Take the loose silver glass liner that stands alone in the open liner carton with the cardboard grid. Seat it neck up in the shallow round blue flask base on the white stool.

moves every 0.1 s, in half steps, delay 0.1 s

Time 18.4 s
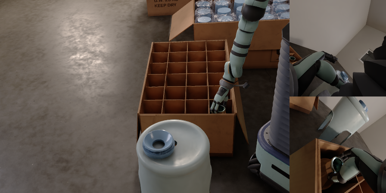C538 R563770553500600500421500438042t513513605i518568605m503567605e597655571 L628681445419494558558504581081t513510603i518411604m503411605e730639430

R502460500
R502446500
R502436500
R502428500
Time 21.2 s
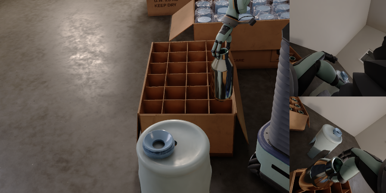C538 R562693552500600500421500438042t513513605i518568605m503567605e624606606 L628681445419494558558504581081t513510603i518411604m503411605e730639430

R472470482500504500500
R459460475500504500500
R449450469500506500500
R440442464500508502500
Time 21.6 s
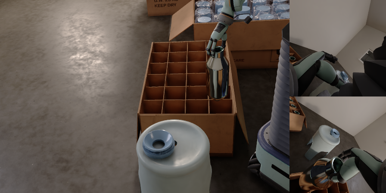C538 R555686548501600500420501441042t513513605i518568605m503567605e619609606 L628681445419494558558504581081t513510603i518411604m503411605e730639430

R433436459500508502500
R429434457500508500500
R429434455500508500500
R429434455500510502500t504531491
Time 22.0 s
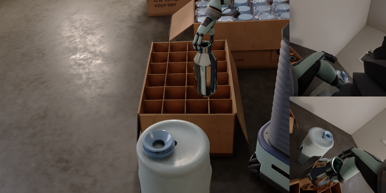C538 R539673539501600500416501446042t513513605i518568605m503567605e602614607 L628681445419494558558504581081t513510603i518411604m503411605e730639430

R429434453500510502500
R433440443500508502500
R434448433500508502500
R439458426500510500500
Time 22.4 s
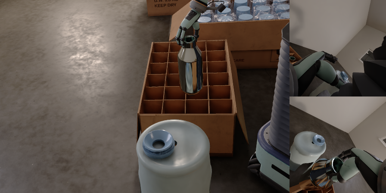C538 R524661527500600501412501452042t514513605i518568605m503567605e577615602 L628681445419494558558504581081t513510603i518411604m503411605e730639431

R446466417498510500500e386506443
R453474409498508502500e394512430
R457480406500508502500e403518419
R460484404500508502500
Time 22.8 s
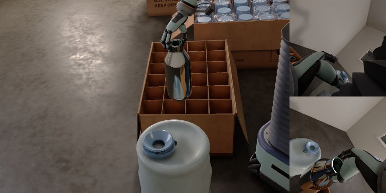C538 R511655508501600501409501458042t514513605i518568605m503567605e553617587 L628681445419494558558504581081t513510603i518411604m503411605e730639431

R462486403498508502500
R464488401498508502500
R464486403498508500500
R467488411498506500500
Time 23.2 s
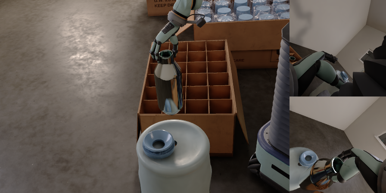C538 R503654490500600501407500464042t514513605i518568605m503567605e541622570 L628681445419494558558504581081t513510603i518411604m503411605e730639431

R473490422498504502500t501532491
R479490439498504502500
R484492454498504500500
R490494468
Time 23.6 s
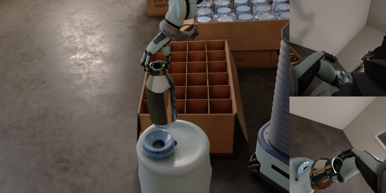C538 R496652472500600501405500469042t513513605i518568605m503567605e534626549 L628681444419494558558504581081t513510603i518411604m503411605e730639431

R495494479
R499494490500500502500
R502494498
hold
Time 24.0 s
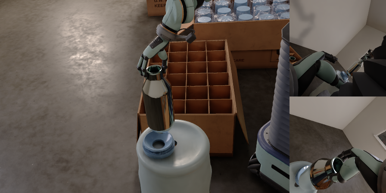C538 R494652468500600500405500469042t513513605i518568605m503567605e533626546 L628681445419494558558504581081t513510603i518411604m503411605e730639431

hold
hold
hold
R504494500
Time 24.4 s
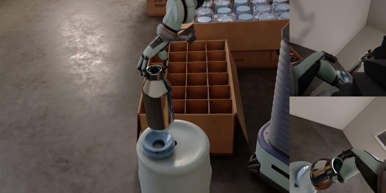C538 R494652468500600500405500469042t513513605i518568605m503567605e533626546 L628681445419494558558504581081t513510603i518411604m503411605e730639431

hold
hold
R502494502
hold
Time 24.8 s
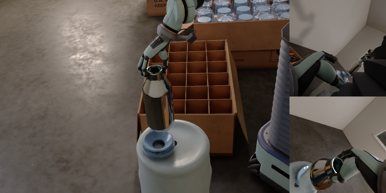C538 R495652468500600500405500469042t513513605i518568605m503567605e533626546 L628681445419494558558504581081t513510603i518411604m503411605e730639431

hold
R500496496
R497500490
R490504483
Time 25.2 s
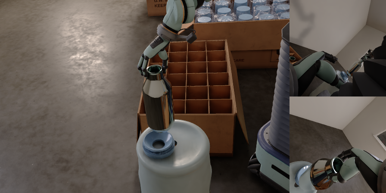C538 R494652467500600500405500469042t513513605i518568605m503567605e533626545 L628681445419494558558504581081t513510603i518411604m503411605e730639431

R487510478
R489522478
R492532485
R497536494
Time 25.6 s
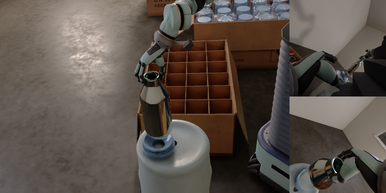C538 R492656463500600500405500469042t513513605i518568605m503567605e533627541 L628681444419494558558504581081t513510603i518411604m503411605e730639431

R500534500
R502526502
R502516502
R502512502
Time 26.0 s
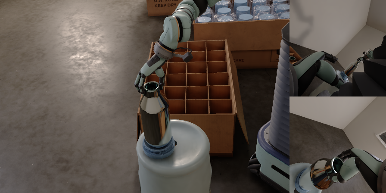C538 R491665462500600500405500469042t513513605i518568605m503567605e535631541 L628681445419494558558504581081t513510603i518411604m503411605e730639431

R502508502
hold
hold
hold
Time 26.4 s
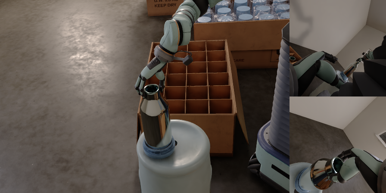C538 R491666463500600500405500469042t512513605i518568605m503567605e536631541 L628681445419494558558504581081t513510603i518411604m503411605e730639431

hold
R502502500t503524494i499484497m501491498
Rt501508499i500494499m500497499
R500500502t500499500i500501500m500501500
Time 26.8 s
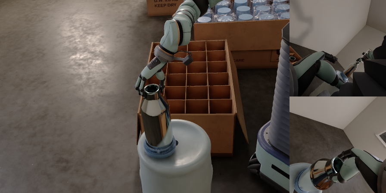C538 R491666462500600500405500469043t512512604i518568605m503567605e536631541 L628681445419494558558504581081t513510603i518411604m503411605e730639431

Rt500499500i500502500m500502500
Rt500499500i500503500m500503500
Rt500499500i500503500m500503500
Rt500494500i500505500m500505500
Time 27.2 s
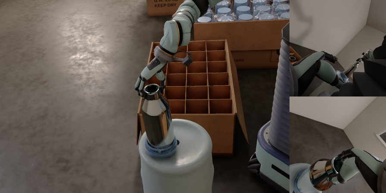C538 R491667462500600500405500469048t512509604i518570605m503569605e536631541 L628681444419494558558504581081t513510603i518411604m503411605e730639431

Rt500489499i500509500m500509500
Rt500492500i500506500m500506500
Rt500496500i499502500m500503500
Rt500499500i499500500m500502500
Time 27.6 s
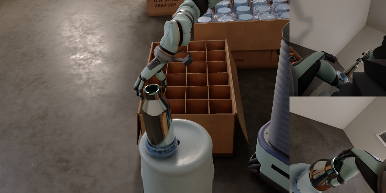C538 R491667463500600500405500469064t512500604i518578605m503577605e536631541 L628681445419494558558504581081t513510603i518411604m503411605e730639431

R502490500
R502482500t500498500i500502500m500503500
R502468500
R504454502i500502500
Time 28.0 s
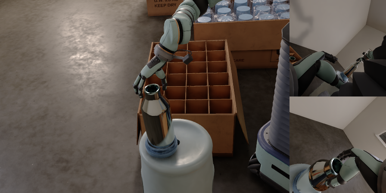C538 R491663462500600500405500469067t512499604i518579605m503579605e535630541 L628681445419494558558504581081t513510603i518411604m503411605e730639431

R511442507498500504500t501497500i500503500m500503500
R522438515493500509500
R543452530488500517500t500496500i500504500m500504500
R563470542485500522500t500498500i500502500m500502500
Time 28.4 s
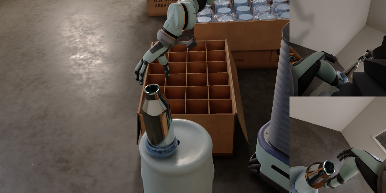C538 R496652466492600495405491470073t513496604i518582605m503582605e535629547 L628681444419494558558504581081t513510603i518411604m503411605e730639431

R573478547483500526500t500496500i500504500m500504500
R575480548482500528500t500498500i500502500m500502500e539514573
R569482545483500526500t500496499i500504499m500505500e538510565
R560486538485500522500t500499500i500501500m500503500e537508555
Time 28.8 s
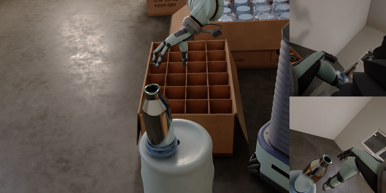C538 R511648476472594482409468472080t513492604i518586605m503586605e544632563 L628681445419494558558504581081t513510603i518411604m503411605e730639431

R549488530488500519500t500497499i500503499m500504500e533506542
R537490525490500515500t500499500i500501500m500501500e526504533
R526494517495500509500t500498500i500501500m500502500e518504520
R517496510497500506500e511502509
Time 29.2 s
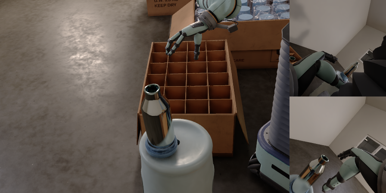C538 R518646481462589475414456475080t512490603i518588605m503589605e550633571 L628681445419494558558504581081t513510603i518411604m503411605e730639430

Re505500505
hold
hold
hold
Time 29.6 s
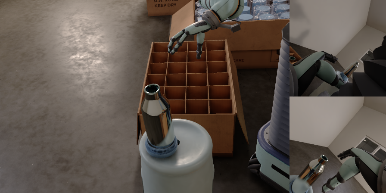C538 R519646481461588474414455475080t512489603i518588605m503590605e550633572 L628681445419494558558504581081t513510603i518411604m503411605e730639431

hold
hold
hold
hold
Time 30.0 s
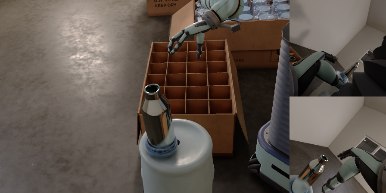C538 R519646481461588474414455475080t512489603i518588605m503590605e550633572 L628681445419494558558504581081t513510603i518411604m503411605e730639431

hold
hold
hold
hold
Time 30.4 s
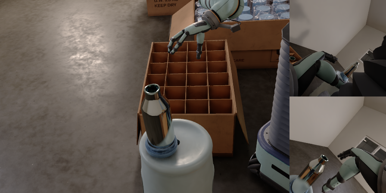C538 R519646481461588474414455475080t512489603i518588605m503590605e550633572 L628681445419494558558504581081t513510603i518411604m503411605e730639431

done
